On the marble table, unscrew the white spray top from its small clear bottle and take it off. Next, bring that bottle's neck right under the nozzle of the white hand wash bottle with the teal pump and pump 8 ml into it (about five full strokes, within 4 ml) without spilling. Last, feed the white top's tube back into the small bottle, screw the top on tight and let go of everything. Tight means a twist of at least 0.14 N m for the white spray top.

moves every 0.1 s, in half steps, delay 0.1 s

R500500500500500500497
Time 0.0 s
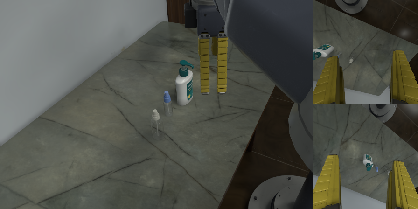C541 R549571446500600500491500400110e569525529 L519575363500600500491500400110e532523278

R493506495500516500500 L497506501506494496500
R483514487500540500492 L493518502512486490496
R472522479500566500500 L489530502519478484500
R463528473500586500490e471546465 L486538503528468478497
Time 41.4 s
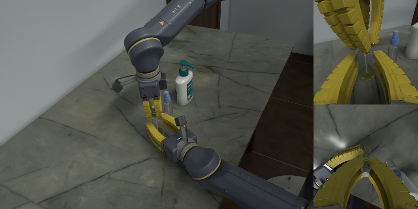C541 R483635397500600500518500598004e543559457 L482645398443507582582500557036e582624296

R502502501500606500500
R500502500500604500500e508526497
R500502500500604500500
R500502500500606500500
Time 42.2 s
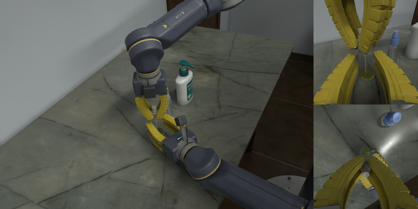C541 R483635397500600500598500480004e546568456 L482645398443507582582500557036e581624296

R500502500500588500500e502506494
R500502500500570500500e496492499
R500502500500540500500e497490501
hold
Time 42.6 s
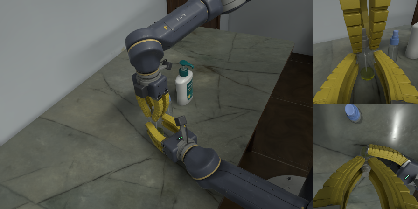C541 R483635397500600500570500428004e545568456 L482645398443507582582500557036e582624296

hold
R500500500500500500500
hold
hold
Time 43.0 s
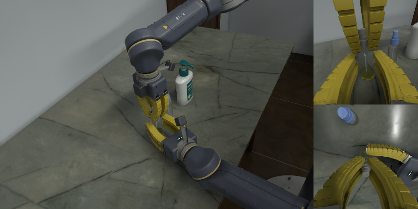C541 R483635397500600500568500427004e545568456 L482645398443507582582500557036e582624296

hold
R500500500500500500513
R500500500500492500500
R500500500500456500500
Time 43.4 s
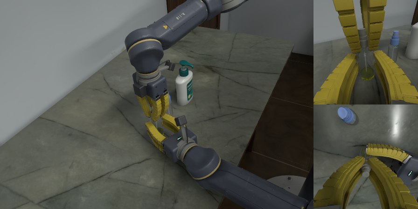C541 R483635397500600500568500427004e545568456 L482645398443507582582500557036e582624296

R500500500500416500500
R500500500500398500500
R500500500500396500500
R500498500500394500500
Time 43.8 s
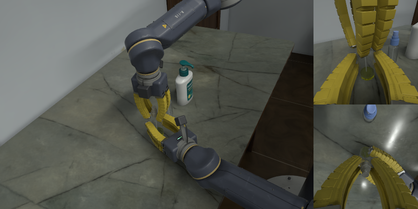C541 R483635397500600500598500480020e544563457 L482645398443507582582500557036e581624296

R500498500501394498500
R500498500501396498500
R501500498498396499500
R500500500498394499500
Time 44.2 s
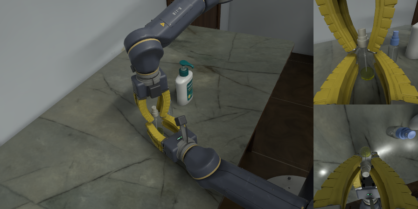C541 R483635397500600500583500556020e543559457 L482645398443507582582500557036e581624296

R499500502500394500500
R500500500500396500500
R500500500500396500500
R500500500500396500500e497492501
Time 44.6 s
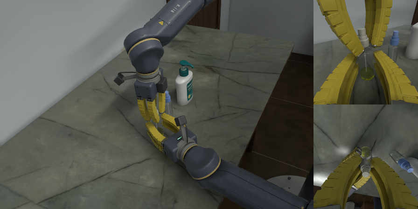C541 R483635397500600500518500598020e542555456 L482645398443507582582500557036e581624296

R500498500500396500500
R500500500498394499500
R500500500498394499500
R500500500500396500500
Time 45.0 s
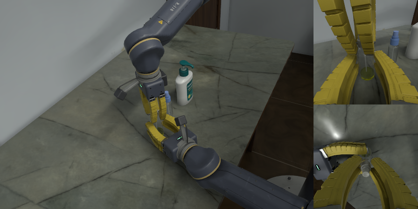C541 R483635397500600500442500582020e541552456 L482645398443507582582500557036e581624296

R500500500500396500500
R500500500500394500500
R500500500500394500500
R500500500500394500500
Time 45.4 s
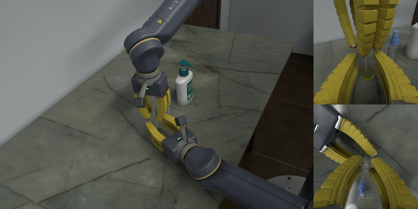C541 R483635397500600500401500516020e541549455 L482645398443507582582500557036e581624296

R498498499500396500500
R500498500500396500500
R501500498500394500500
R500502500500394500500
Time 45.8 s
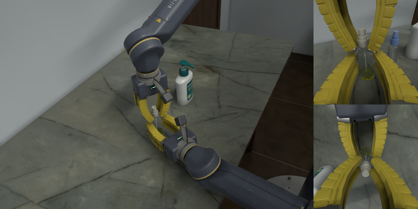C541 R483635397500600500419500441020e540546455 L482645398443507582582500557036e581624296

R500500500500402500500
R499498502501440498500
Re500506500
R500500500500498500500
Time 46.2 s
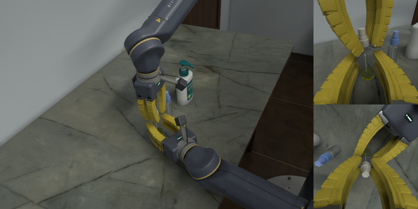C541 R483635397500600500464500407020e540546454 L482645398443507582582500557036e581624296

R500502500500500500480
hold
hold
hold
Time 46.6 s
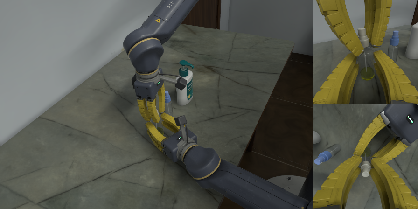C541 R483635397500600500464500407019e540546454 L482645398443507582582500557036e581624296

hold
hold
hold
hold
